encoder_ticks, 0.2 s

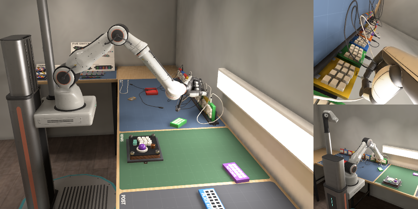R joints 7 47 94 -42 -69 -29, 866 85 134, 98 8 -20, -8 100 3, 0, tips 24 55 155, 26 77 158, 9 64 88, -14 62 79, -32 60 72. Torso joints 498. Base. Camera 362 -1499 659, 11 93 -35, 99 -12 1
2128,2581,3120,1569,1259,1719,0,24,55,155,26,77,158,9,64,88,-14,62,79,-32,60,72,498,0,0,2048

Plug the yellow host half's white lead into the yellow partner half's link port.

2128,2577,3121,1568,1260,1721,0,30,86,135,34,47,135,9,64,88,-15,62,79,-31,60,72,498,0,0,2048
